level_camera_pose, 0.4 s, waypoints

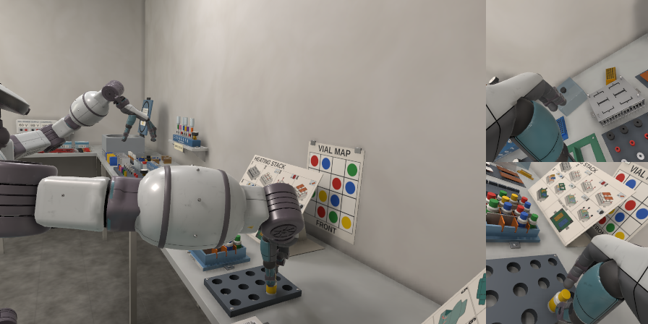R 95 389 730, 1 99 14, 31 -13 94, 14, tips 21 34 153, 23 82 155, 9 55 92. L -505 170 1591, 0 100 0, -84 0 -55, 119, tips 22 14 152, 30 -130 154, 6 -130 154. Base. Camera 458, 1 16 99, 100 -5 0
R524597433501599514531487594014t500500500i500500500m500500500 L374543648500600500416500445119t500500500i500500500m500500500 B500500500

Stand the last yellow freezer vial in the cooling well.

R524597433501599514530487594008t500504500i500494500
